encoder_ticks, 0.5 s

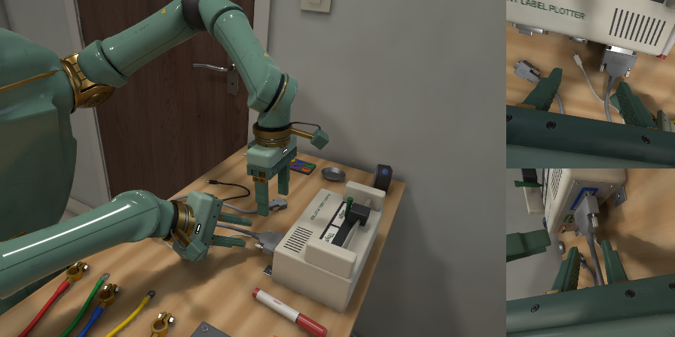R joints 87 -4 -85 76 -147 37 -85, 577 256 859, 40 80 -45, 7 -51 -86, 30. L joints -29 144 29 89 145 -72 54, 600 325 912, 10 2 -99, 13 -99 -1, 74. Torso joints 180. Camera 901 -163 1301, -51 70 -49, 79 61 5
3040,1998,1077,2911,374,2465,1080,30,1718,3684,2381,3065,3695,1233,2663,74,180

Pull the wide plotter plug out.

3034,1938,1063,2794,451,2398,1032,30,1718,3684,2381,3065,3694,1233,2663,74,180
